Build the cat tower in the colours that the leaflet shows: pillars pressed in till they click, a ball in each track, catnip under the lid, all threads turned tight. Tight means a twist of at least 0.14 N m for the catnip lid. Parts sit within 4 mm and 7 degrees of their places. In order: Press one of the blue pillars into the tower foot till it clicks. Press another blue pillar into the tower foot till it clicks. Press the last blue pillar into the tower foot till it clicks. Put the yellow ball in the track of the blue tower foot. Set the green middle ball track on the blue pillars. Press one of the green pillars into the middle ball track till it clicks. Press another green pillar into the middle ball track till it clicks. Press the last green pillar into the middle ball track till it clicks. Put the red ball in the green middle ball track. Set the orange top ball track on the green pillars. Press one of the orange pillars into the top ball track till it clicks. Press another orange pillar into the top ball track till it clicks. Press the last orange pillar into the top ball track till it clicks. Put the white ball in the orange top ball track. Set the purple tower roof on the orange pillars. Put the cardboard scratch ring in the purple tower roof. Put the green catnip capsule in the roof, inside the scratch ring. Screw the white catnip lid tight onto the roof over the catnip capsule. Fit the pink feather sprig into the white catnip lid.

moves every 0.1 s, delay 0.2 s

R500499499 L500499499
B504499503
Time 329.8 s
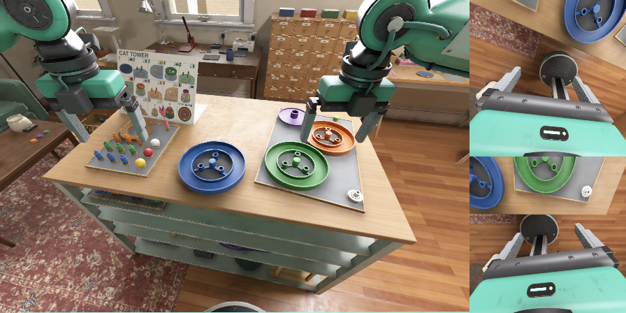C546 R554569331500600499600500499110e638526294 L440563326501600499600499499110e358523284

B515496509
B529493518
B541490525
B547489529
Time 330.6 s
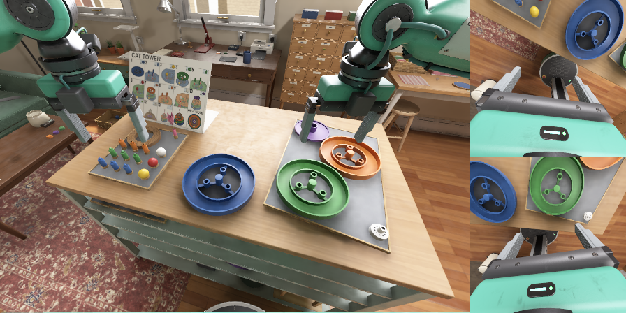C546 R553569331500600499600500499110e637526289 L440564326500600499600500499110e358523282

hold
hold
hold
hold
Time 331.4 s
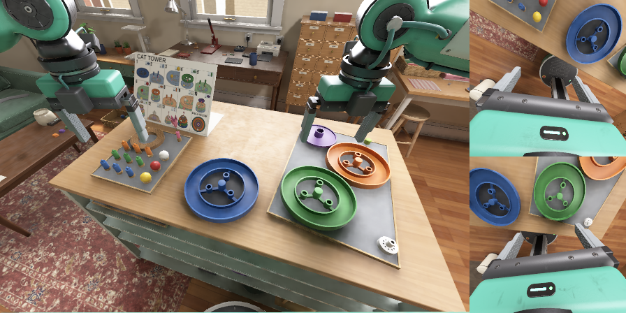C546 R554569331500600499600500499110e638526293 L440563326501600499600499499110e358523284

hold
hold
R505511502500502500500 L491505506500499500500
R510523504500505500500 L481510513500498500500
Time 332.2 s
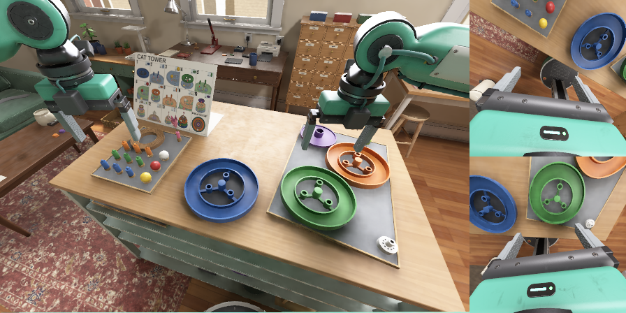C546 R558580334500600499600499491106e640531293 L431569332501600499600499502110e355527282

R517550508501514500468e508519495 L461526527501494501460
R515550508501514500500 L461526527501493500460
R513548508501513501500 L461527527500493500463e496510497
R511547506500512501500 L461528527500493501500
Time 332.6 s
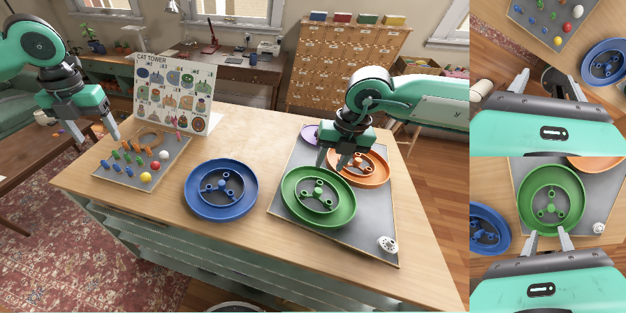C546 R565601337500600499596499471042e645540290 L415579344500600499599500511065e351535278

R508540503500509500500 L463529527501493501500
R504533501501506500500 L464531526501493501500
R501523500 L464533525501493500500
R501515499 L466534523501493500500
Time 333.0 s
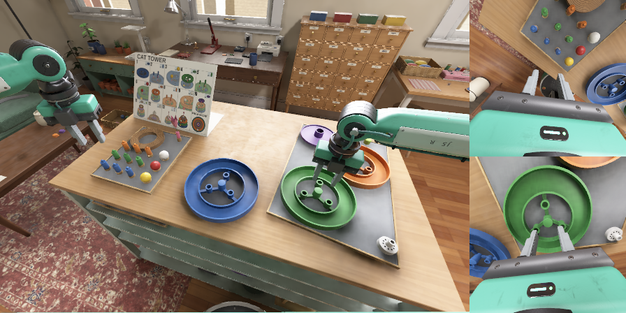C546 R569619340500600499590500457042e646548290 L399592356501600499598500522039e349540277

R500507499 L470537520501494501500e503507508
R500501499500500500500 L476538517501495501500e504508510
L484535512e504509510
L491531507501498500500
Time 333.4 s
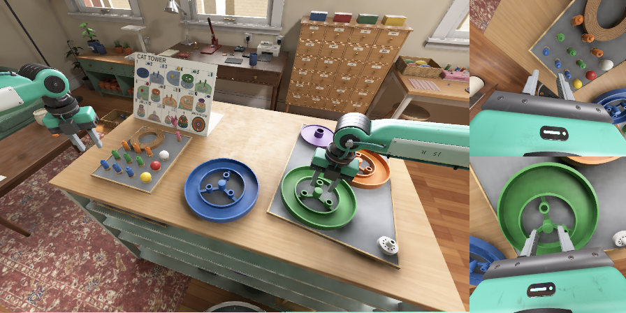C546 R569625340500600500590500456042e646551290 L386607366500600499595500531039e350544279

L496523502
L500515499
L501506499
hold
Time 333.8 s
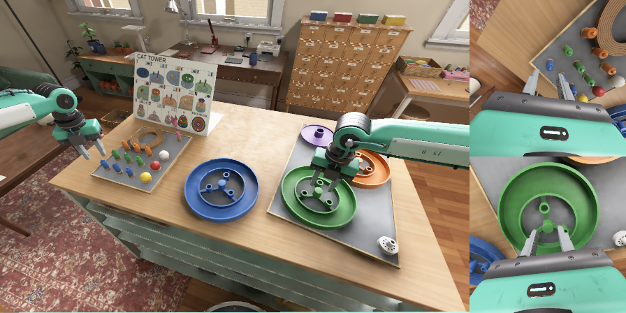C546 R569625339500600500590500456042e646551290 L382619369500600500594500533039e351548282

L501499499
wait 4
R501499499 L501498498
hold
hold
hold
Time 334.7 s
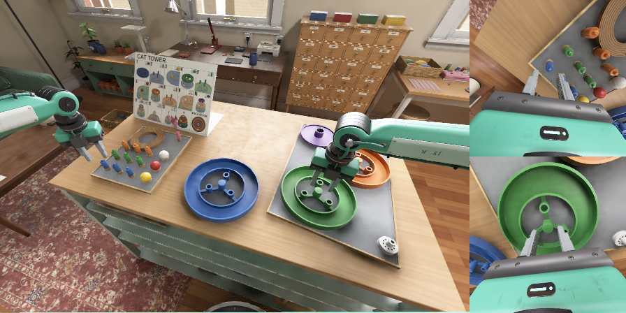C546 R569625339500600500590500456042e646551290 L382620369500600500594500533039e351549282

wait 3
L501507502500499501500
L501516504
L501522504
L501521502
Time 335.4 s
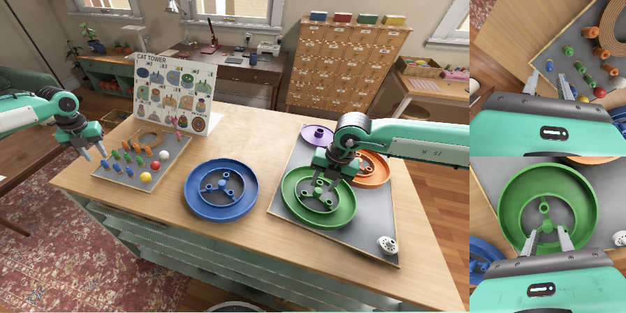C546 R569625340500600500590500456042e646551290 L382621369500600500594500534039e351549283

L501517500500500500500
L500511498
L500505499
hold
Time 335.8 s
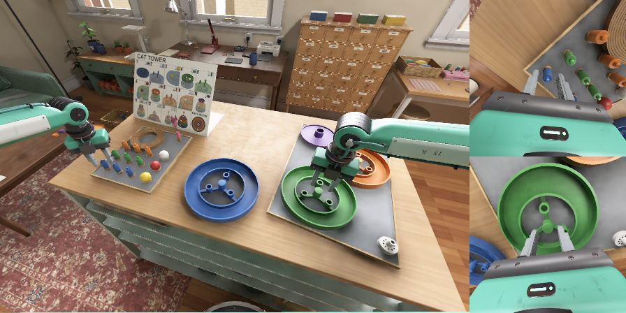C546 R569625339500600500590500456042e646551290 L383630370500600500594501534039e352552285

L501499499
L501498499500500500461
hold
hold
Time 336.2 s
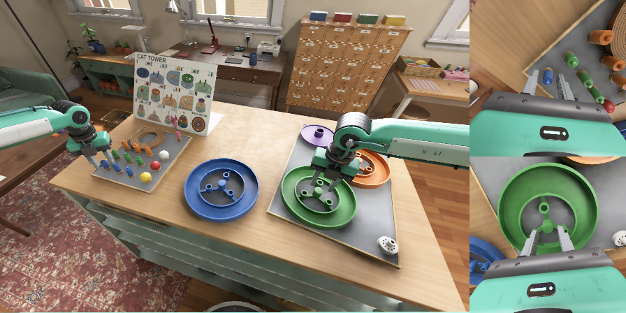C546 R569625339500600500590500456042e646551290 L383632371500600500594500534039e352553285

hold
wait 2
L500492499
L501483499e501493501
L506473498500501500500e501488500
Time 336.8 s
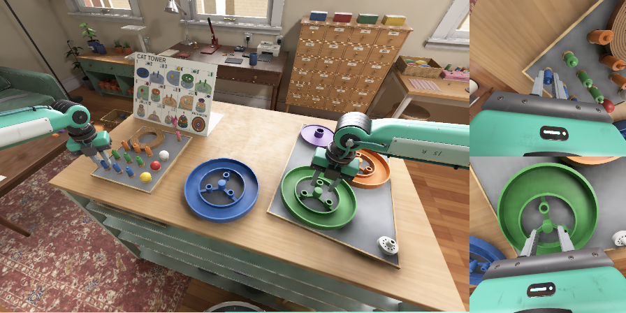C546 R569625339500600500590500456042e646551290 L383631371500600500594500534018e352552285

L514466497
L529467496500502500500
L543472495500504500500
L552479494500505500500
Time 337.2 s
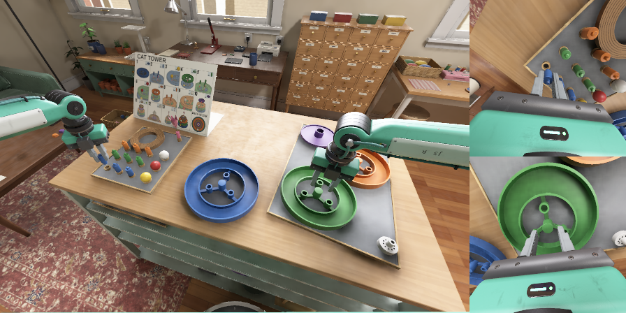C546 R569625339500600500590500456042e647551290 L385622370500600500594500533018e352549284

L556484494500505500500e515489521
L556489493499504500500e517489523
L557491493500505500500e519490524
L557494493500505499500e521495526
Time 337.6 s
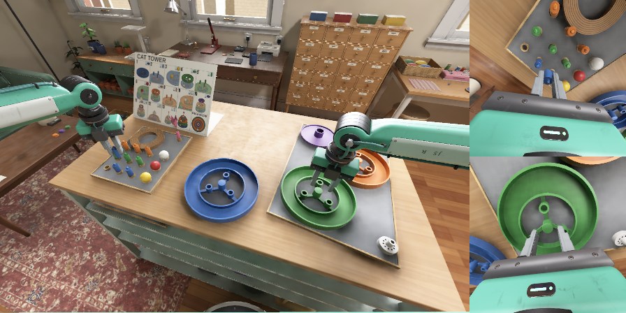C546 R569625340500600500590500456042e646551290 L405613368499600500596501528018e356545290

L557495493500506499500e523496527
L556497493500506499500e526495528
L556498493500506500500e528495528
L557499493500505500500e531496529
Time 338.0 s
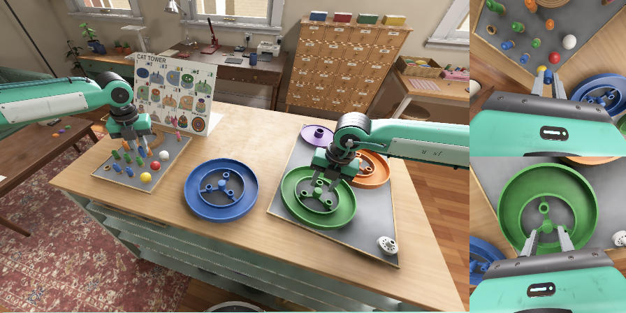C546 R569625339500600500590500456042e646551290 L428611365499600499598501520018e364542299

L557500493500505499500e534497529
L556502493500505499500e536498528
L556503493500506500500e539500528
L556505493500505500500e541501527
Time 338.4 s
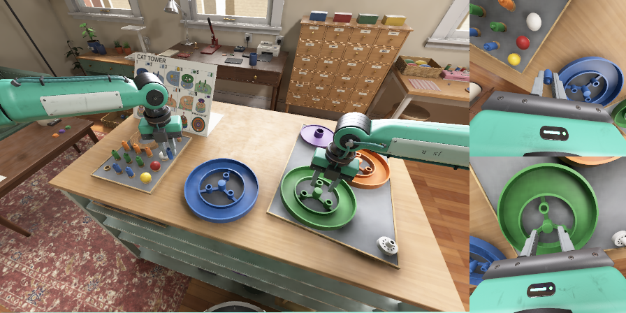C546 R569625339500600500590500456042e646551290 L452610362499600499599501513018e376539311

L556506494501505499500e542502525
L553508494501504499500e541504522
L549510493500504499500e541507520
L540514494500503500500e535510516
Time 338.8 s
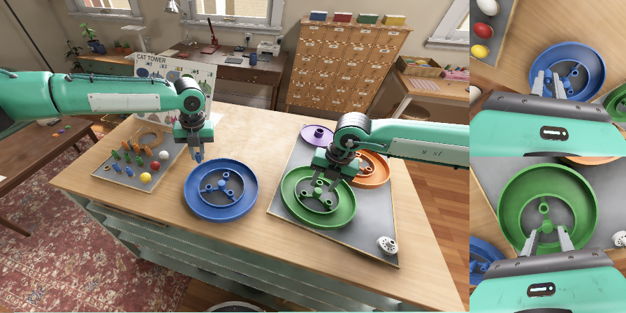C546 R569625339500600500590500456042e646551290 L475613360499600499600501505018e392539322

L530516496500502500500e528510512
L516516497
L505513498501501499500
L500507499
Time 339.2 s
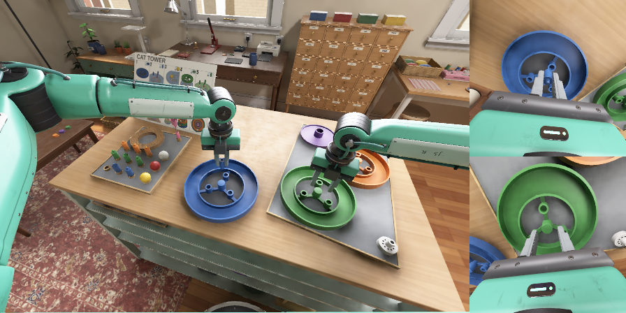C546 R569625339500600500590500456042e646551290 L493618357499600499600501501018e407542328

L499502499
hold
hold
hold
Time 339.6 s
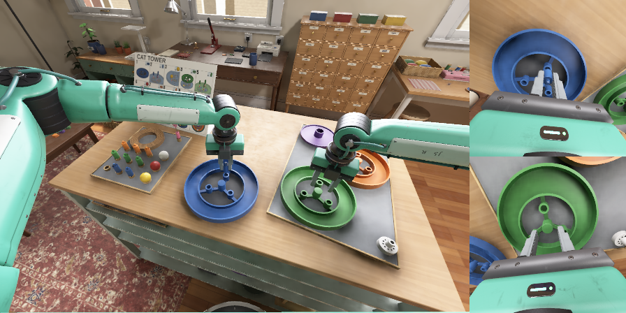C546 R569625339500600500590500456042e646551290 L495622357500600500600500500018e409544329

L498499499
L497499499
hold
hold
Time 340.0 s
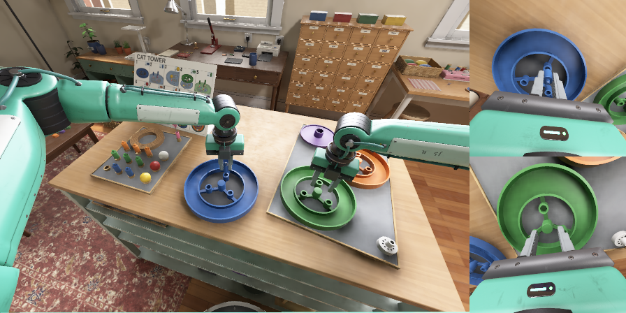C546 R569625339500600500590500456042e646551290 L494622357500600500600500500018e409544329

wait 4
L499505498
L500510498
L500512498
L500510499
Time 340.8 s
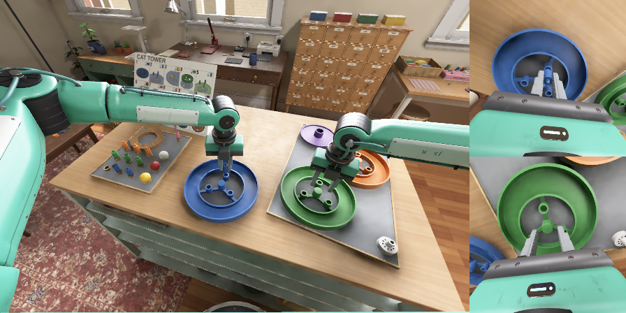C546 R569625339500600500590500456042e646551290 L494624357500600500600500500018e408544329

L499510499
L499512499
L499511499
L499513499
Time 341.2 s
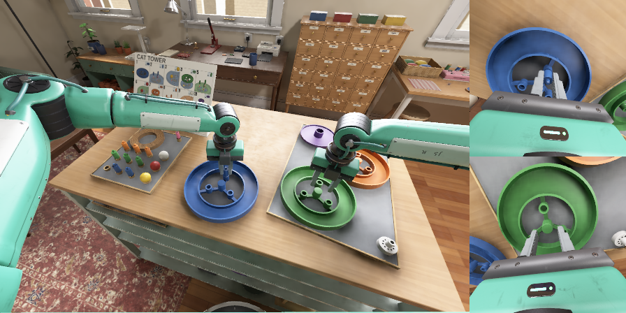C546 R569625339500600500590500456042e646551290 L494628357499600500600501500018e409547330

L499514499
hold
hold
L499508499
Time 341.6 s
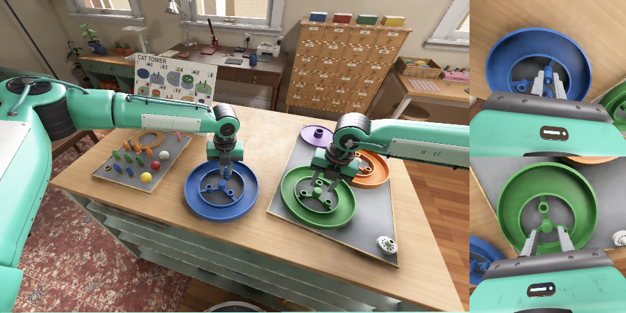C545 R569625340500600500590500456042e646551291 L495629358500600500600500500018e409548331

L499503499e501498500
L499500499
L500498499
L500497499
hold
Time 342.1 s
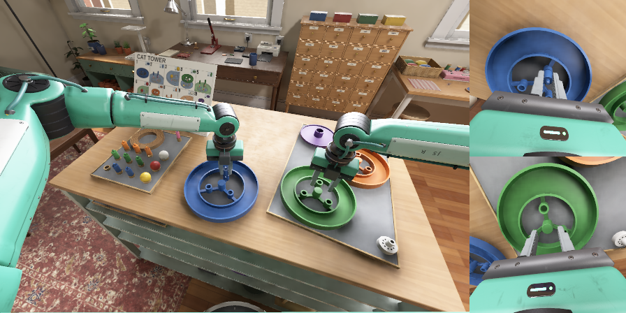C546 R569625340500600500590500456042e646551290 L494628357500600499600500500018e409547330

hold
L499499499500500500500
hold
hold
hold
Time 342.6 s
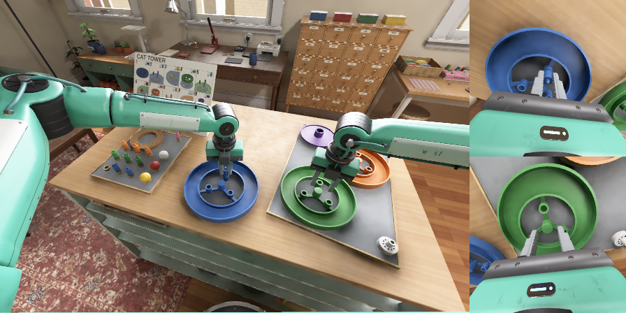C546 R569625339500600500590500456042e646551290 L494628357501600500600499500018e409547330

L500499499500500500515
hold
hold
hold
L498498499
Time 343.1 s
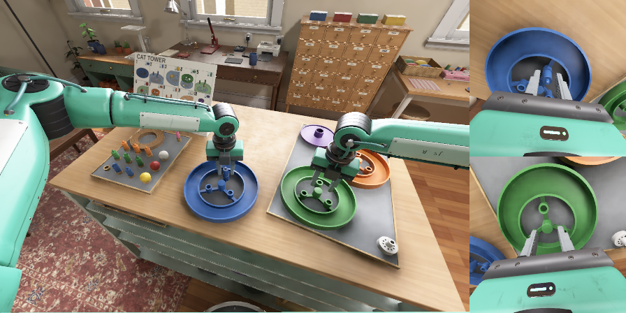C546 R569625339500600500590500456042e646551290 L494628357501600500600499500033e409547330

L497488499500500501500
L496475499
L482468500500498500500
L465468501500496500500
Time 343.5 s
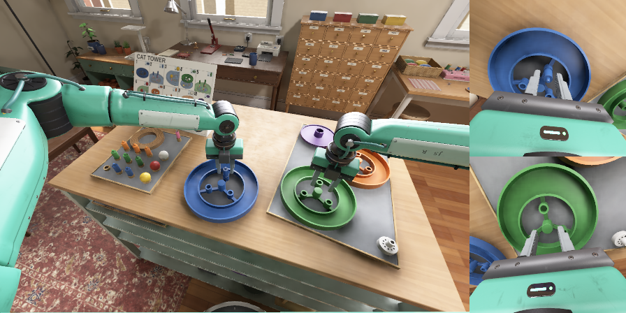C546 R569625339500600500590500456042e646551290 L494625357500600499600500500033e409546329

L450475502500495500500e460486481
L444482503500495500500
L442488503500495500500
L442491503500494500507
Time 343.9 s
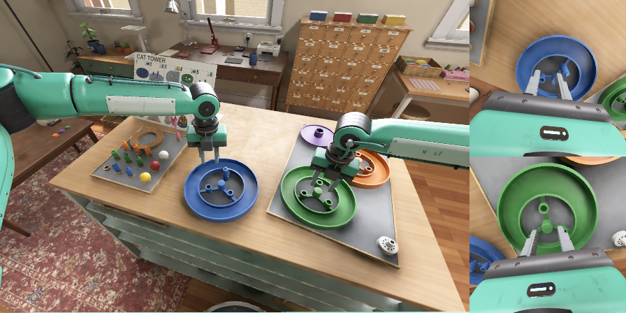C546 R569625339500600500590500456042e646551290 L479614358500600500600500505033e397540324

L442494503500494500500e461500473
L442495503500494500500e465500473
L442496503500494500500e466503472
L441498503500493500500e469504472
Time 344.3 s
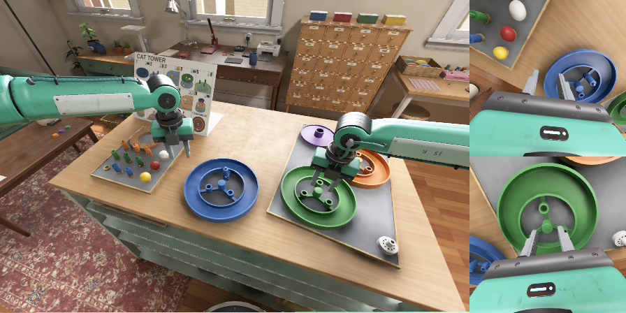C546 R569625339500600500590500456042e646551290 L455610360500600500599500513040e379539313

L441499503500493501500
L442500503500494501500
L442501503500494500500
L442503503500494500500
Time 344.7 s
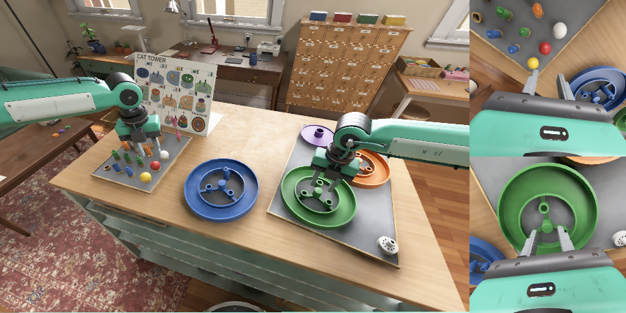C546 R569625339500600500590500456042e646551290 L431610362500600500597500523040e365540300

L443505502500494501500e483506477
L446508502500495501500e486506480
L456512502500496500500e491507487
L467517501
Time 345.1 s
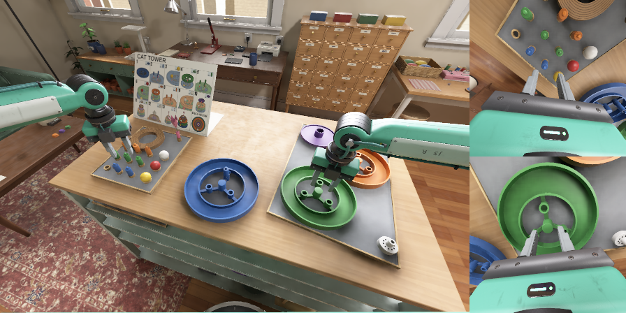C546 R569625339500600500590500456042e646551290 L407612364500600500595500531040e355544289

L481517500500499501500
L492515500
L500509499
hold
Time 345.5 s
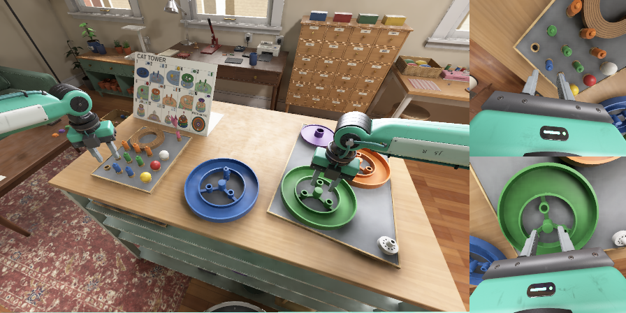C546 R569625340500600500590500456042e647551290 L395618365500600500594500534040e352547283

L501499499
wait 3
L501499499
L502499499
hold
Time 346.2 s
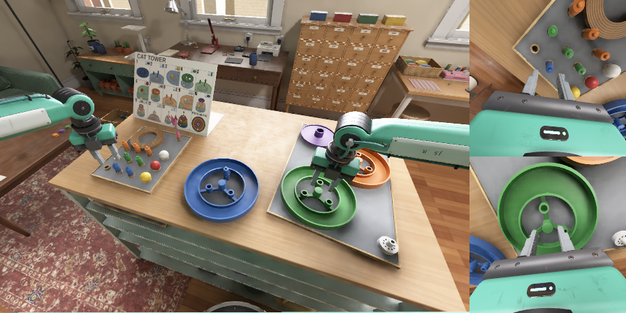C546 R569625340500600500590500456042e646551290 L395620365500600500594500534040e352548284

hold
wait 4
L501508501
L501517502
L501522501
